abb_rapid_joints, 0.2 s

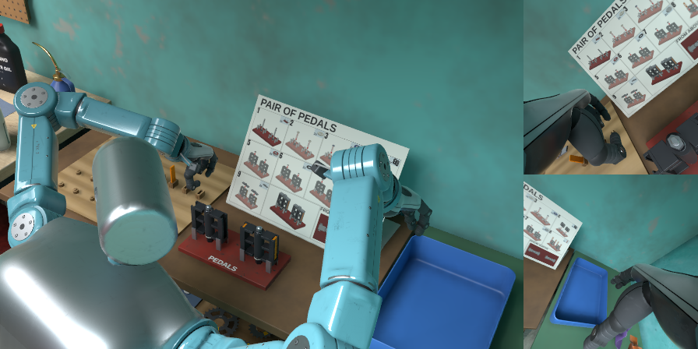R joints 26 134 26 106 120 -80 44, 422 -340 361, 0 0 -100, 97 -26 0, 96, tips 15 -12 123, 21 106 124, 4 106 125. L joints 142 52 -117 125 72 -74 85, 525 222 130, 4 0 -100, -99 -16 -4, 16, tips 17 -25 106, 17 -68 108, 7 -43 74. Torso joints 188. Base. Camera -293 -671 1067, 61 52 -60, 66 -75 1
T_ROB_R: MoveAbsJ [26.0,134.3,25.8,106.2,119.9,-79.7,44.3], vmax, fine, tool0;
T_ROB_R: g_MoveTo 96.0;
T_ROB_R: Set_thumb [15.0,-12.1,123.1];
T_ROB_R: Set_index [21.2,105.6,124.2];
T_ROB_R: Set_middle [4.0,106.3,125.3];
T_ROB_L: MoveAbsJ [142.4,51.9,-116.9,125.2,72.0,-73.9,84.6], vmax, fine, tool0;
T_ROB_L: g_MoveTo 15.8;
T_ROB_L: Set_thumb [17.2,-25.2,106.5];
T_ROB_L: Set_index [17.1,-68.5,107.8];
T_ROB_L: Set_middle [6.6,-43.4,73.6];
Set_torso [187.7];
Set_base [0.0,0.0,0.0];

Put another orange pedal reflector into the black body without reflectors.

T_ROB_R: MoveAbsJ [25.9,134.3,25.8,106.2,119.9,-79.7,44.3], vmax, fine, tool0;
T_ROB_R: Set_thumb [15.0,-12.0,123.1];
T_ROB_L: MoveAbsJ [142.9,59.8,-120.6,123.3,69.7,-70.3,75.9], vmax, fine, tool0;
T_ROB_L: g_MoveTo 16.0;
T_ROB_L: Set_thumb [16.9,-24.9,106.6];
T_ROB_L: Set_index [16.8,-69.1,107.7];
T_ROB_L: Set_middle [6.6,-43.3,72.9];
